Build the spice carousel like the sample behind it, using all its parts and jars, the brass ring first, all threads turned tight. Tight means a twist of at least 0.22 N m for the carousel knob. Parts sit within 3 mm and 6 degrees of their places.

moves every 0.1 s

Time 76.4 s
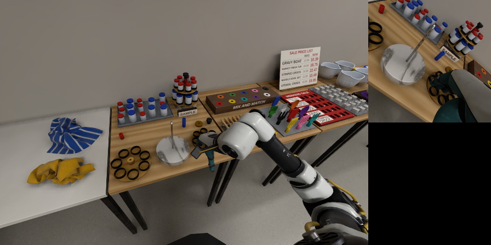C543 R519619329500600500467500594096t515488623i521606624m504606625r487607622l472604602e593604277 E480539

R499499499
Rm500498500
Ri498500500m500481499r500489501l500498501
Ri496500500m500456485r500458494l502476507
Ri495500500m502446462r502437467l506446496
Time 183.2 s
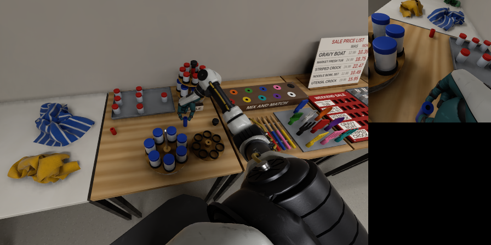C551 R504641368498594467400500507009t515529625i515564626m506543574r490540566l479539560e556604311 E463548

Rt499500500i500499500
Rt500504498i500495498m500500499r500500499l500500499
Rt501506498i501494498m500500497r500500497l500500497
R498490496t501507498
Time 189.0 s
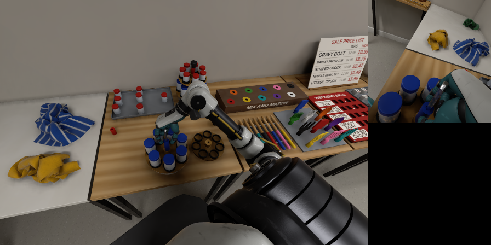C551 R484623323497595469400496498015t515526624i516568625m507544572r490540566l478539559e567611297 E463548

R500494504
R501487514499499499500m500499501
R506482525499498499500t500493500i500507500m500499501
R513483535498497499500
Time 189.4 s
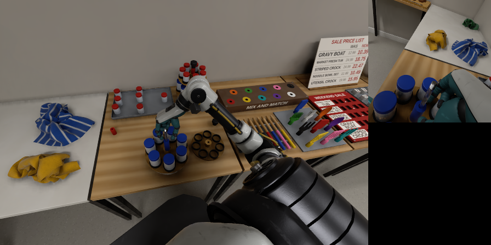C551 R485620328498595468400497496017t515524624i516569626m506544574r490540566l479539560e566608301 E463548

R526490537497496499500t500495500i499505500
R538497533496496499500
R548505524496494499500
R552512516495493499500
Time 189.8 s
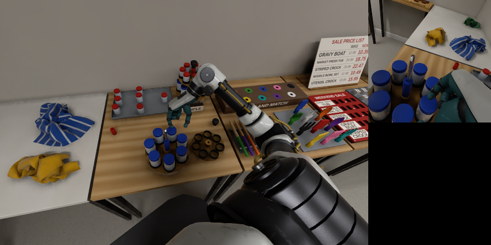C551 R498619340502593464400498491024t515519624i515574626m506543574r490540566l479539560e574596307 E463548

R553519508494491498500
R551525501492490498500
R547530495492490497500
R543534491493490497500
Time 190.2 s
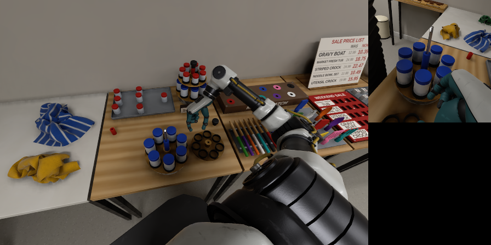C551 R517628342508589456402499479025t515519624i515574626m506543574r490540566l479539560e582589306 E463548

R536534490495492497500
R528529491
R518519494499498499500
R509508497
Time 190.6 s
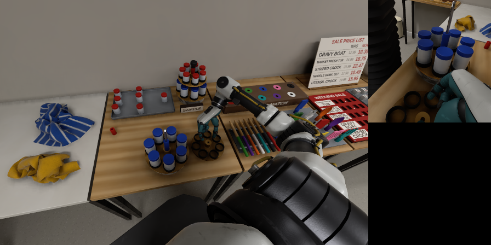C551 R529639339513587452404500472025t515519624i515574626m506543574r490540566l479539560e585589303 E463548

R502501499
hold
hold
R499507499500495500500
R499516499500490500500
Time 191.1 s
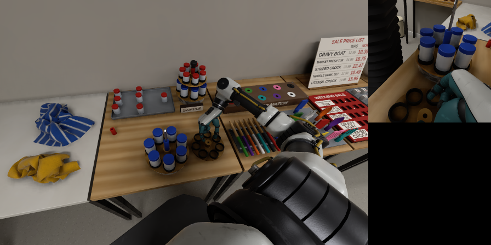C551 R530640339514587452404500472025t515519624i515574626m506543574r490540566l479539560e584591303 E463548

R498521499500490500500
R498519500
R499513499
R500508499
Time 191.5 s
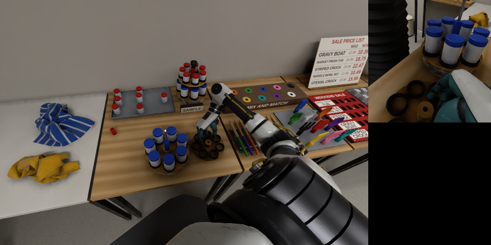C551 R530648339519587454407500462025t515519624i515574626m506543574r490540566l479539560e576600302 E463548

R500503499
hold
hold
Rt500505500i500494500
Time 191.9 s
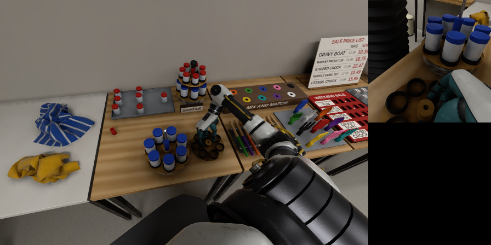C551 R530649339519587454407500462024t515519624i515574626m506543574r490540566l479539560e575601302 E463548

hold
Rt500505500i500494500
Rt500504500i500494500
Rt500504500i500494500
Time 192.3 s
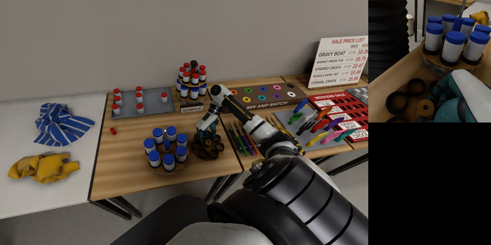C551 R530649339519587454407500462015t515525624i515568626m506543574r490540566l479539560e575601302 E463548

Rt500504500i500494500
Rt500503499i500495498
Rt500507498i501492497m500500498r500500498l500500498
R500496499t501509498i502491497m500500497r500500497
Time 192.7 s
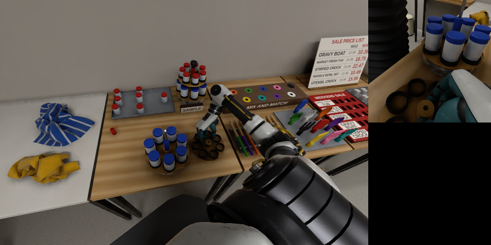C551 R530649339519587454407500462013t515526624i515565625m506544573r490540565l479539559e575601302 E463548

R499483499500501500500m500500497l501500497
R499466500i501492498m500500497r500500497
R497451502500502500500m500500497r500500497l501500497
R495443505500503500500m500500497r500500497
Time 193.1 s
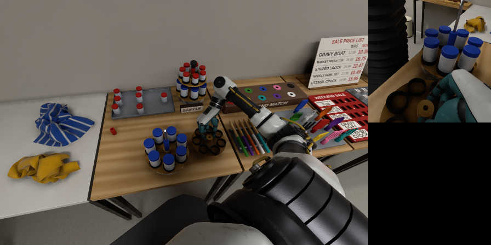C551 R529640339518587454407500463013t515526624i515565625m506544569r491540562l480539556e580594304 E463548

R490439508500504500500
R487439509500505500500m500500497r500500497l500500498
R481442508500506500500
R477444506499507500500t501509498m500500497l500501498
